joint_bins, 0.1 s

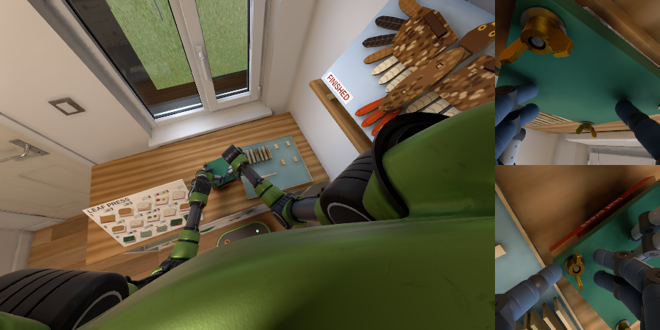R joints -21 4 84 -17 -103 -50, 456 -79 874, 11 27 -96, 34 89 29, 29, tips 0 -24 145, 12 23 147, -12 22 146. L joints -22 -7 86 -29 -34 -87, 503 22 869, 33 -54 -77, 80 60 -8, 74, tips 0 46 146, 12 -46 146, -12 -44 146. Torso joints 787. Base. Head -20 64. Camera 85 -20 1771, 41 -15 -90, -34 -94 0

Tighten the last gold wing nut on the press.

128 128 128 128 128 128 60 128 128 128 128 128 128 128 128 128 128 128 128 128 128 128 154 128 128 128 128 128 128 128 128 128 128 128 128 128 128 128
